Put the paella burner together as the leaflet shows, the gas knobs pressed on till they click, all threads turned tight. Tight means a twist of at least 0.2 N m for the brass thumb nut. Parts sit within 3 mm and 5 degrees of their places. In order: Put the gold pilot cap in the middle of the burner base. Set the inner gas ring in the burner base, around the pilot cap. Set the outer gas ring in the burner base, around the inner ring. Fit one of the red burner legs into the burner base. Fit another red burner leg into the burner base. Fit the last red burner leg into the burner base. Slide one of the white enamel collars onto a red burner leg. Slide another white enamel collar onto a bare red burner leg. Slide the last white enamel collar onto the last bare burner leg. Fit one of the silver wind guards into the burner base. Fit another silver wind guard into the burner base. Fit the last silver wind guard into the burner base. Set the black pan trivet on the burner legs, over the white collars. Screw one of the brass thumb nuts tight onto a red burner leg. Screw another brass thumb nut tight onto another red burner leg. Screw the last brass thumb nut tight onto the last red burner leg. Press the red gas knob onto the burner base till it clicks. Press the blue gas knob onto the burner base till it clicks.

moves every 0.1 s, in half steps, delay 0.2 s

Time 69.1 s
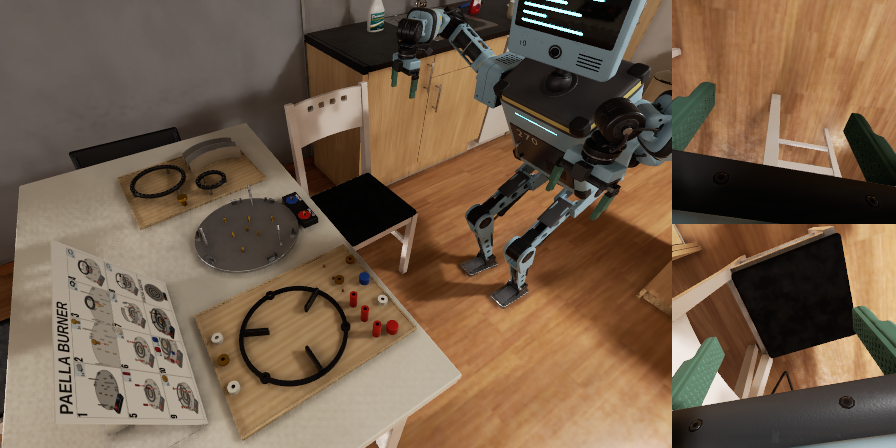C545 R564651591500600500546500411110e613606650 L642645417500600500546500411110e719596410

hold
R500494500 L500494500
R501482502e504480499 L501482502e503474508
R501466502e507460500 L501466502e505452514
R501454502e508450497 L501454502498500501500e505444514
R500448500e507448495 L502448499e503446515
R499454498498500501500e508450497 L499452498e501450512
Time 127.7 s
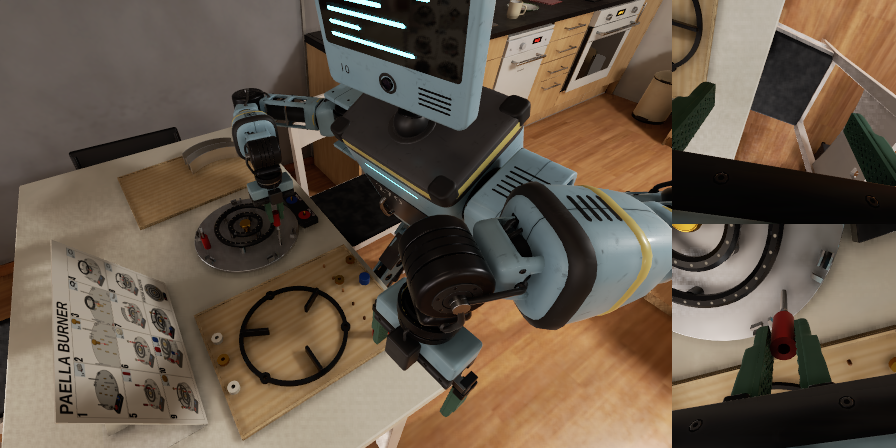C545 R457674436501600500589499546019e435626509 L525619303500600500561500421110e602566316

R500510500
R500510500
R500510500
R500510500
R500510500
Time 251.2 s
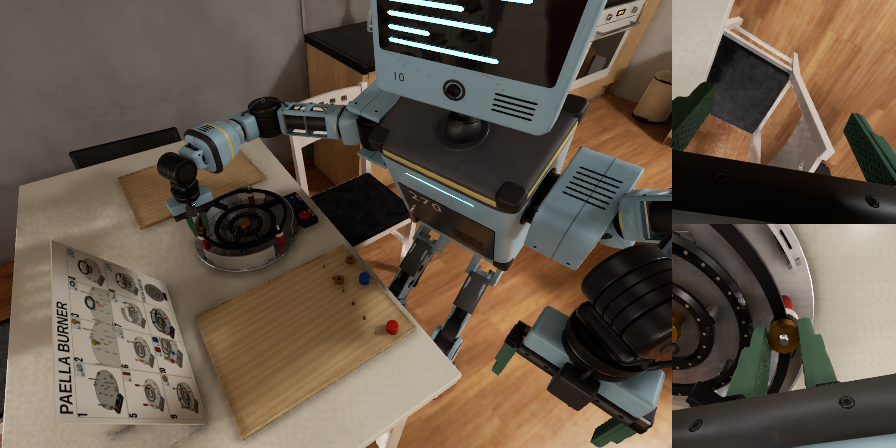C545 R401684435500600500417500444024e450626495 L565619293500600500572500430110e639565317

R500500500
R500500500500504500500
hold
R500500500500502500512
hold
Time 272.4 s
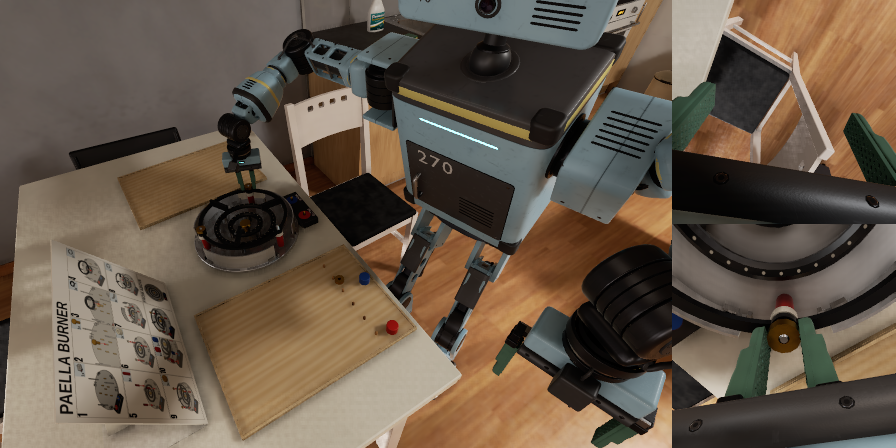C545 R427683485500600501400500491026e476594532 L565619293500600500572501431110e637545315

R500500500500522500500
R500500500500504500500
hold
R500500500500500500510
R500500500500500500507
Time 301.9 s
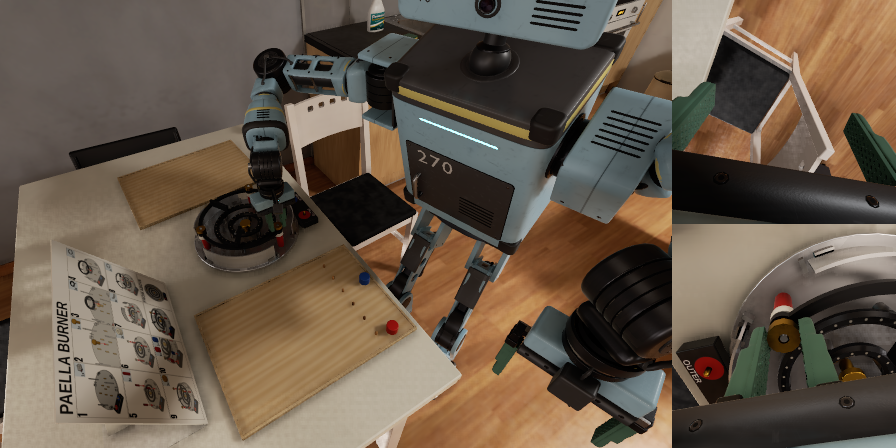C545 R456683437499600502411500455026e457598507 L565618293500600500572501431110e637545316

hold
R500500500500500500500
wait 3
R500500500500500500510
R500500500500500500507
hold
hold
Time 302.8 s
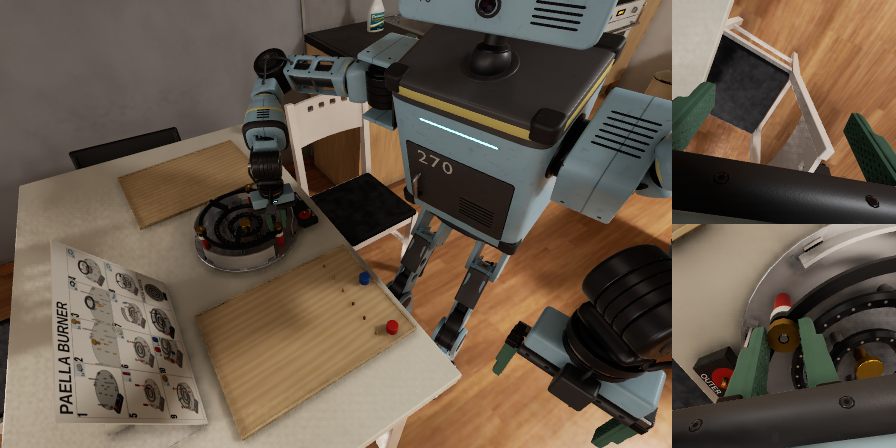C545 R456683437500600501406500465028e458599507 L565618293500600500572501431110e637545316

R500500500500482500500
R502500499500436500500
R502502499500400500500
R500502500502388499500
R500500500502386499500
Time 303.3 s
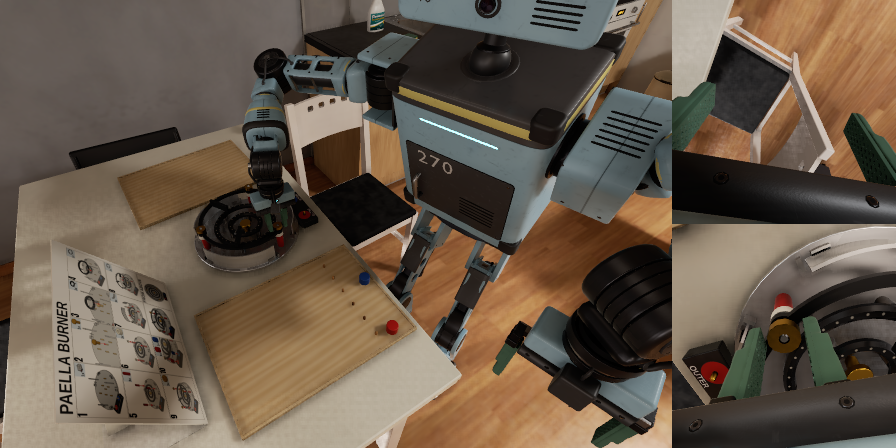C545 R456683437500600501417500445033e458599507 L565618293500600500572501431110e637545316

R500500500500384500500e499492498
R500500500500384500500
R499498498502384499500
R500500500502384499500
R500500500502384499500
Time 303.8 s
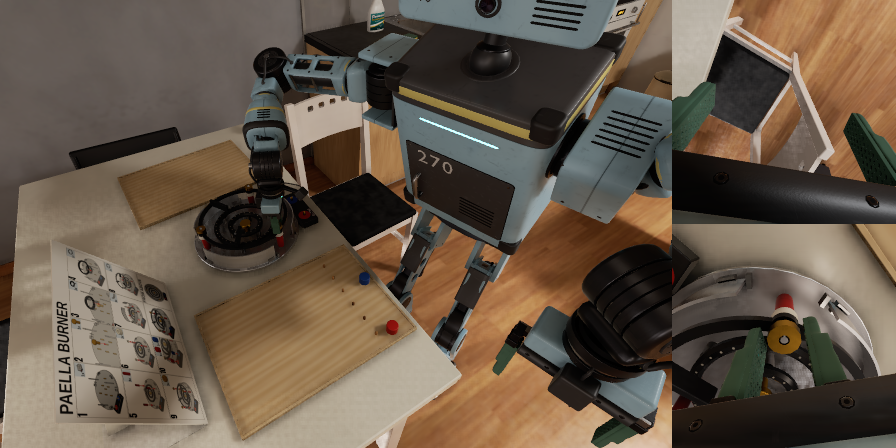C545 R456683437499600501511501401033e457598507 L565618293500600500572501431110e637545316

R500500500502384499500
R500500500502384499500e497492495
R500500500500386500500
R500500500500386500500
R501500502502384499500
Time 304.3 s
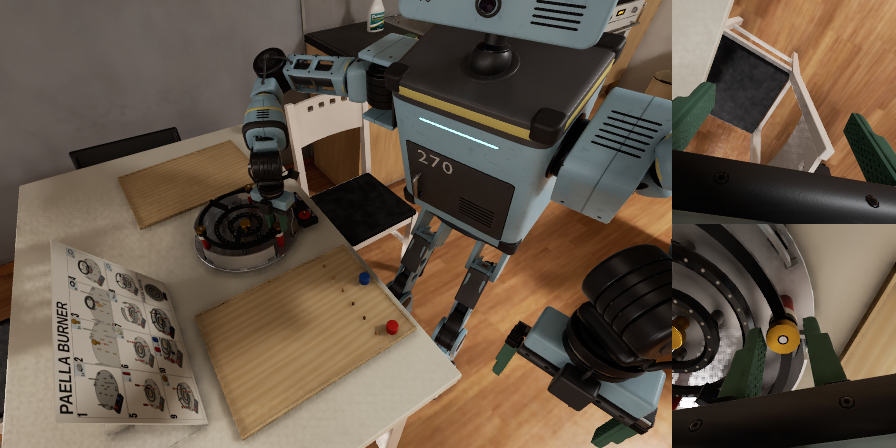C545 R456683437500600501594501466033e457597507 L565618293500600500572501431110e637545316

R500500500502384499500
R499500498500384500500e499494498
R500500500500384500500
R500500500502384499500
R500502500502386499500
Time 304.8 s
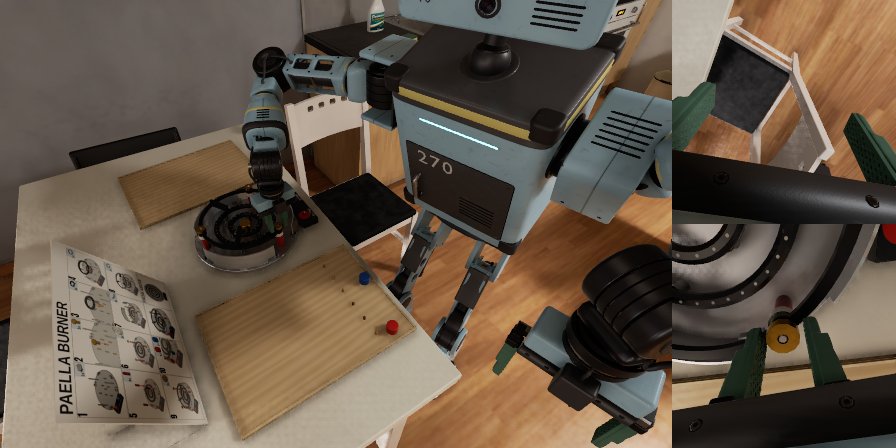C545 R457683437500600501573500569033e457597507 L565618293500600500572501431110e637545316

R500500500500386500500
R500500500500384500500e499492498
R500500500502384499500
R500498500502384499500
R501500502502384499500
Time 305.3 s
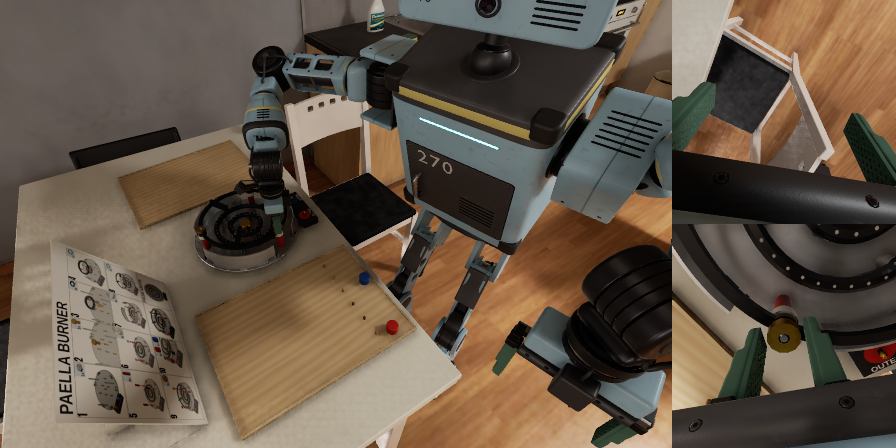C545 R457683437499600501471499596033e457596506 L565618293500600500572501431110e637545316

R498500501499386498500
R498500501499404498500e500494500
R500500500500448500500
R502500499500484500467
hold
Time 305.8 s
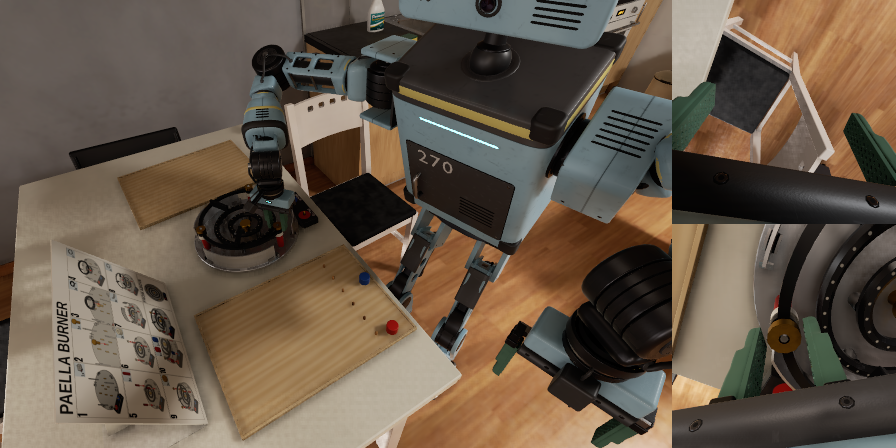C545 R456683437500600501403500523033e457596506 L565618293500600500572501431110e637545316

R500500500500502500500
hold
R502500499500520500500
R502500499500564500500
R502500499500600500500
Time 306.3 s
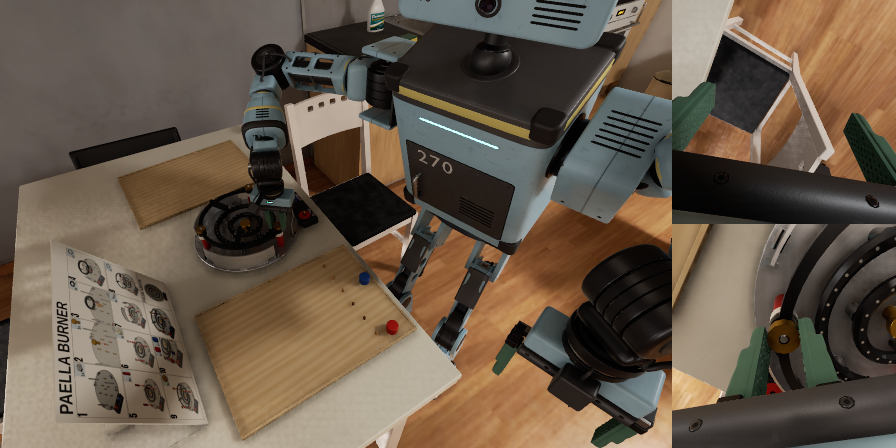C545 R456683437499600501401499516025e457595506 L565618293500600500572501431110e637545316

R502500499498614501500
R502500499498618501500e500500500
R502500499500618500500
R502500499500616500500
R502500499498616501500
